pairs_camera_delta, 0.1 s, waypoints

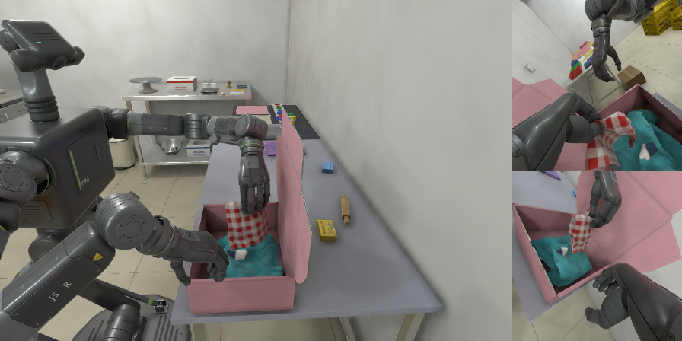R -117 215 561, 1 88 47, 85 -25 47, 39, tips 15 20 124, 21 73 125, 4 74 125, -12 74 121, -27 76 109. L -21 99 708, 1 96 29, -4 -29 96, 0, tips 15 -42 125, 21 -54 127, 5 -52 127, -12 -47 121, -28 -49 110. Base. Camera 635, 0 -89 -46

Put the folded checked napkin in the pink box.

R: position x=+0 y=+0 z=+0 rotation rx=+0.0 ry=+0.0 rz=-0.1 grip=+1 thumb thumb_x=+0 thumb_y=+0 thumb_z=+0 index index_x=+0 index_y=+0 index_z=+0 middle middle_x=+0 middle_y=+0 middle_z=+0 ring ring_x=+0 ring_y=+1 ring_z=+1 | L: position x=+13 y=+63 z=-43 rotation rx=+0.4 ry=-0.5 rz=-0.6 grip=+1 thumb thumb_x=+6 thumb_y=-43 thumb_z=-25 index index_x=-2 index_y=+25 index_z=-12 middle middle_x=+0 middle_y=+16 middle_z=-9 | base forward=+0 left=-1 turn_left=+0.0
